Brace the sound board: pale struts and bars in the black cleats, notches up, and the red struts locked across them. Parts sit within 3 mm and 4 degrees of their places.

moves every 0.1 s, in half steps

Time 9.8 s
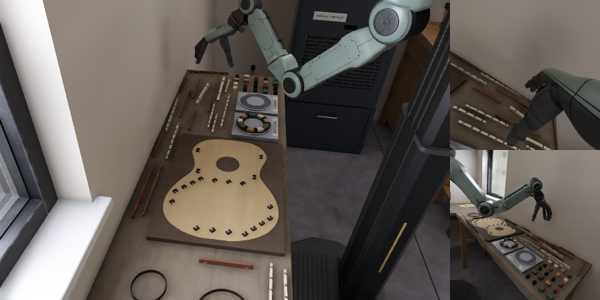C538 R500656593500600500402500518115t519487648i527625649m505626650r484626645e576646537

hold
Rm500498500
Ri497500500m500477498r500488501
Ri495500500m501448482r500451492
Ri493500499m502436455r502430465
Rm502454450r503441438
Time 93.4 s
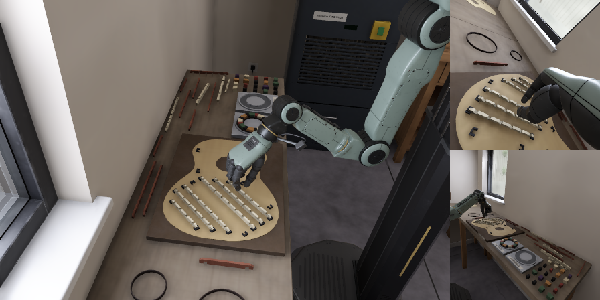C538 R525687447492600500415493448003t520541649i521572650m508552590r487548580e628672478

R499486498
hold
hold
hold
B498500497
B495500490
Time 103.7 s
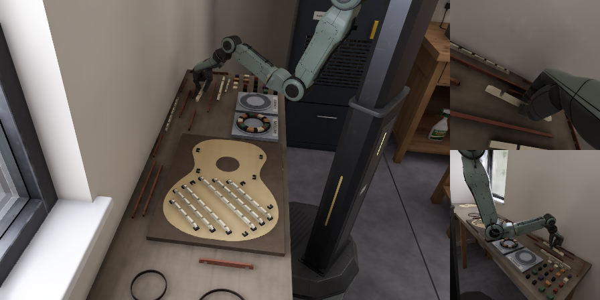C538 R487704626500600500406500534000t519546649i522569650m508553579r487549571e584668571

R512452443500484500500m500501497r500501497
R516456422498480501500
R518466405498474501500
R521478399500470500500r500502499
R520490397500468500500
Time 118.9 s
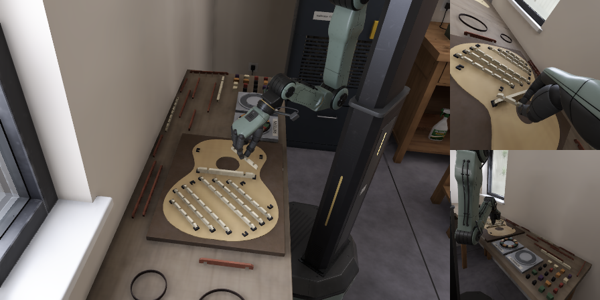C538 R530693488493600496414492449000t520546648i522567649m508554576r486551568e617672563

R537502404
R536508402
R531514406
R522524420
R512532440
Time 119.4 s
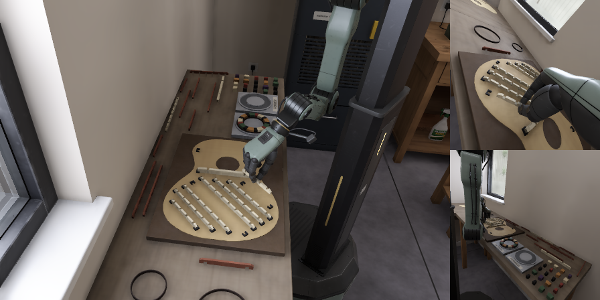C538 R538697462493600496414492449000t520546648i522567649m508554576r486551568e607673553

R505532466
R502526489
R500516500500500500500
hold
hold
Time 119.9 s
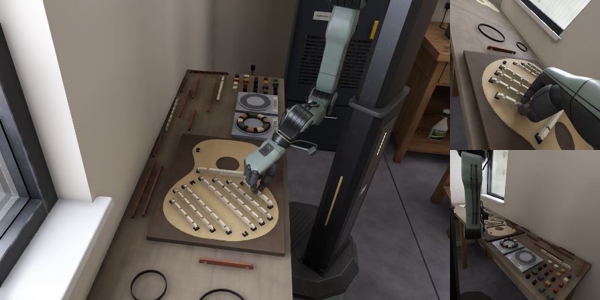C538 R539703458493600496414492449000t520546648i522567649m508554576r486551568e606672552

hold
hold
R498500501
R496498501499502498500
hold
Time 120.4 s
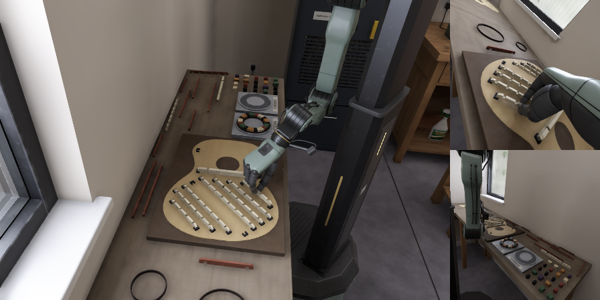C538 R538702458494600495414492450000t520546648i522567649m508554576r486551568e606672552

R498500501
R500502500
R499504498
R499506498
R499506498
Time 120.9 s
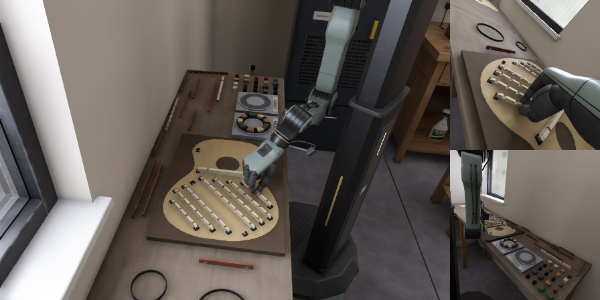C538 R538703458494600495414492450000t520546648i522567649m508554576r486551568e606672551

R500508500
R500506500t502505499i500496499
hold
R500500500
hold
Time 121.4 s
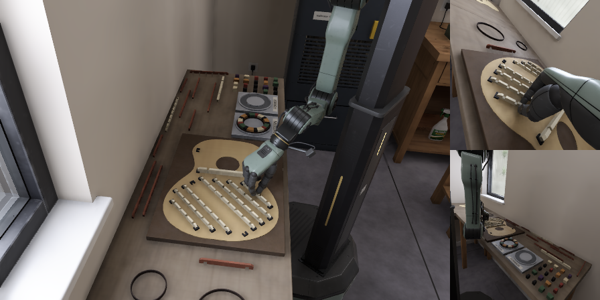C538 R538704457494600495414492450000t520546648i522567649m508554576r486551568e606672552

hold
Rt501503499i501497499
Rt500501500i500501500
Rt500499500
Rt500499500
Rt500499500i499501500
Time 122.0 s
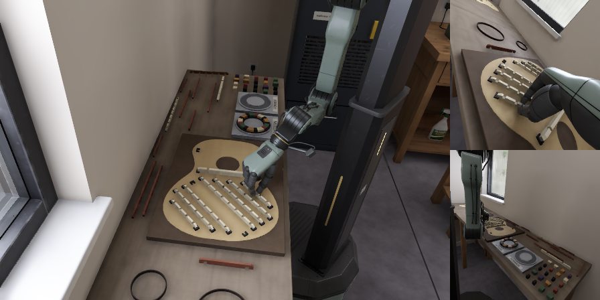C538 R538704457494600495414492450000t520545648i522569650m508554576r486551568e606672552

Rt500499500
Rt500497500i499503500
Ri500502500
Rt500496500i500502500m500501504r500498505
Ri500502500m500500505r500499506
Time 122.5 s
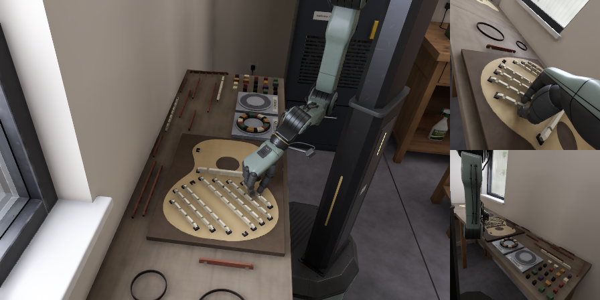C538 R538704457494600495414492450003t520541648i522571650m508554578r487550570e606672552

Rt500498500m500499509r500499506
Rm500499504r500499506
Rt500499500m500498506r500499506
Rm500499505r500499504
Ri500501500r500499502
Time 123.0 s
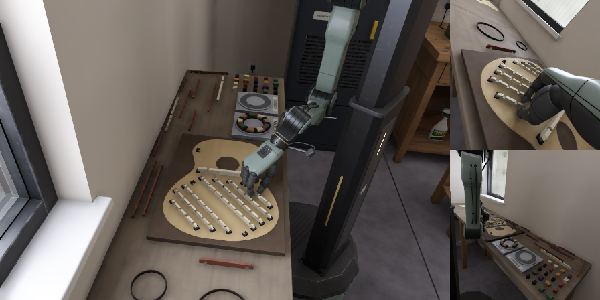C538 R538704457494600495414492450004t520539648i521573650m508552588r487549579e606672552

R500496500
R500490500t500503499i500498499
R500484500t500500501i500501500
R500478500t500499500
R497468512t500502500i500499500m499500499r500500499
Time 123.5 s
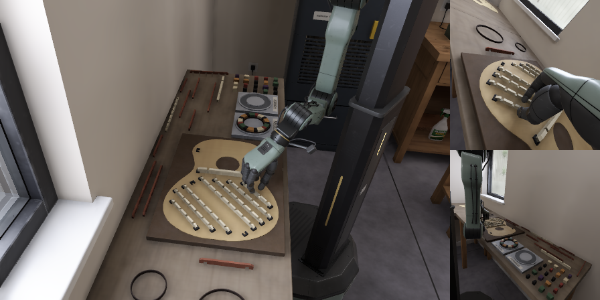C538 R538700458494600495414492450005t520539648i522574649m508552589r487548579e606672551

R494458535502502499500t501508498i501493499m500500496r500500496
R483462561502506499500i501493498
R470476583502508499500t499498501i499503501m500500502r500500502
R460488596502510499500t499495501i499505501
R457494598502510499500t499499500i499501500m500500502r500501502
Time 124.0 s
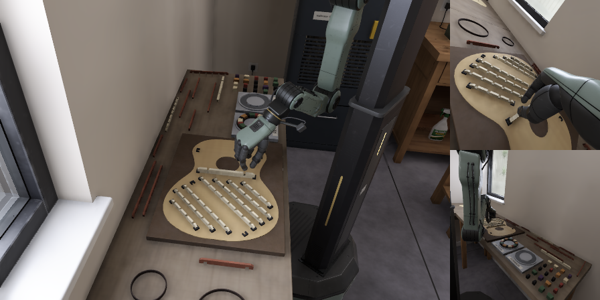C538 R531693478495600496411494455002t520542648i521572649m508552589r487548579e609672557

R456498597502510499500t500498501i500500501m500500501r500500501
R453500596500512500500t500498501
R453500596501514502500r500500501
R453500596503514500500t500499500
R454502595503514500500
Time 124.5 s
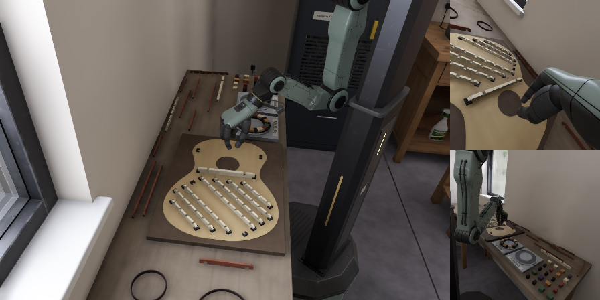C538 R518693505495600497406494466003t519540649i521572650m508552589r487548580e617672560

R456502597503514500500
R457500598502514499500
R460500599502514499500
R464500601504514499500
R468500603504514499500
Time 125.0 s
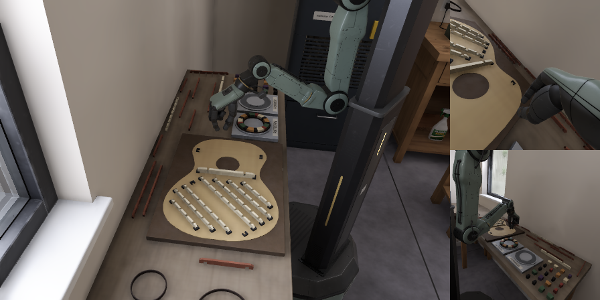C538 R508693533496600498403496478003t519540649i521572650m508552589r487548580e617672556

R472500602502516499500
R476500604502516499500
R480500606503516500500
R484502605503514500500
R490500606503514498500
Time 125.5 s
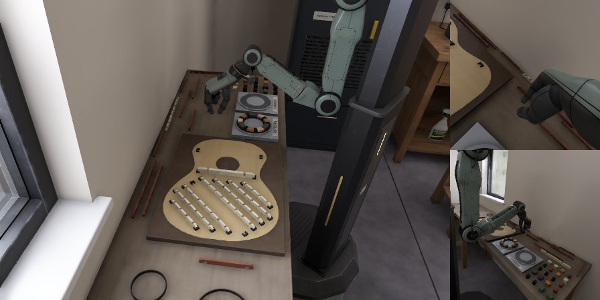C538 R503693562497600498400497492003t519540649i521572650m508552589r487548580e611672553

R493500606503516498500
R498500607502516499500
R503500606502514499500
R507500608503514498500
R508500607503514498500
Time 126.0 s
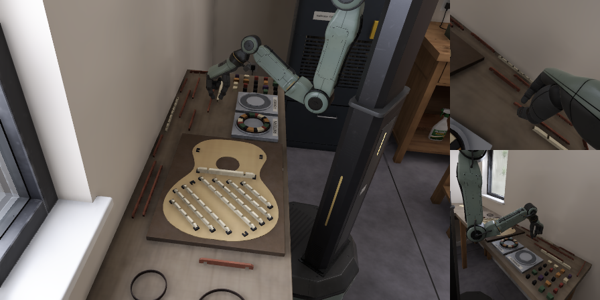C538 R504693592498600499400498506003t519540649i521572650m508552589r487548580e604672556

R512500604502512499500
R513500606502512499500
R513500606502512499500
R513502606502512499500
R510506606502512499500
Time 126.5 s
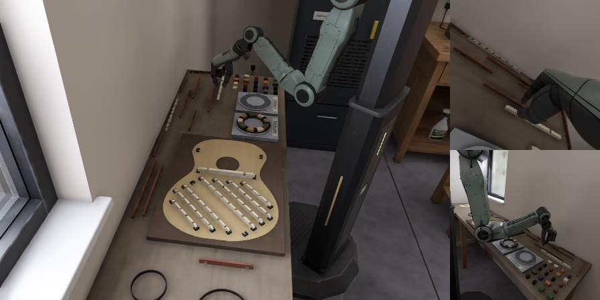C538 R508693622499600499401499517003t519540649i521572650m508552589r487548580e596671565

R507512605503510498500
R500520593503508498500
R493530576502508499500
R492534552
R495532524
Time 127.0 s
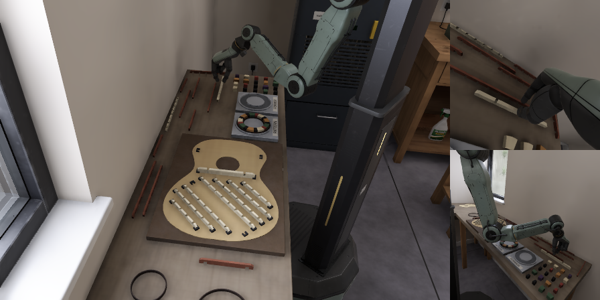C538 R508700643500600499403500523003t519540649i521572650m508552589r487548580e589668577

R498524504
hold
hold
hold
hold
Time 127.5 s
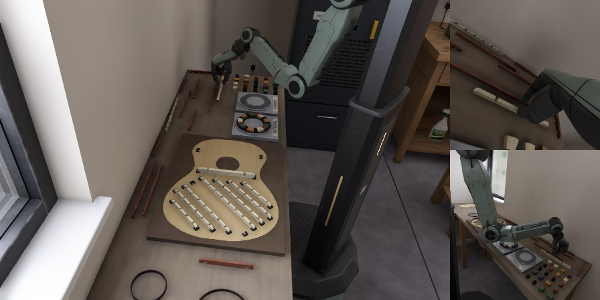C538 R508703643500600500403500523003t519540649i521572650m508552589r487548580e590669576

R503512500500502500500
R503524500
R503526500
R500522500
R500520500
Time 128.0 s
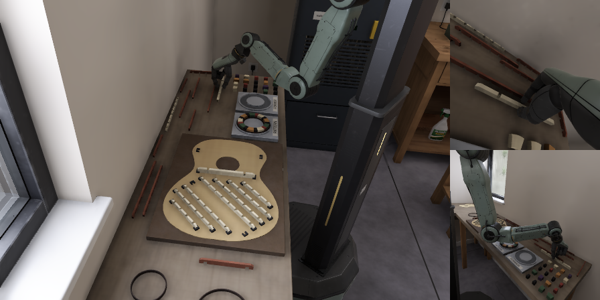C538 R508709643500600500403500524003t519540649i521572650m508552589r487548580e591669575

R500514500
R502508499
hold
hold
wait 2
Rt500502500i500497500
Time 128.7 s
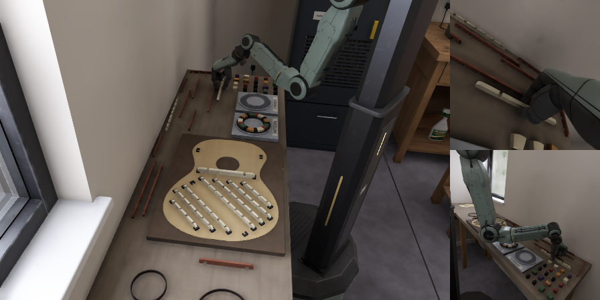C538 R508710643500600500403500524003t519540649i521572651m508552589r487548580e591669574

Rt500506500i500494500
Ri501494500
Rt500505500i501493500
Rt500503499i501495498
Rt500506498i501492497m500500497r500500497
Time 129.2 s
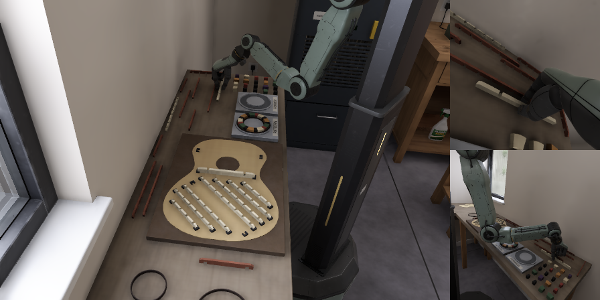C538 R508710643500600500403500524000t519543649i522568651m508552589r487548580e591669574

Rt501508497i502491496m500500496r500500496
Rt501510497i501490497
R500498500m500500496r500500496
R500494500m500500496
R498486501t501509498m500500496r500500497
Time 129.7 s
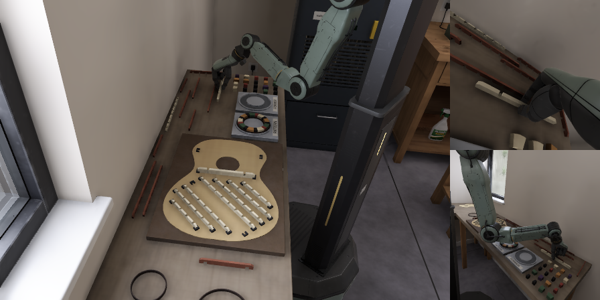C538 R508709643500600500403500524000t519544649i522567651m508552583r487549574e591669574

R498476501m500500496r500501497
R500468497
R501460479500494500500m500500496r500501497
R503454458500488500500
R505454431500480500500m500501497r500501497
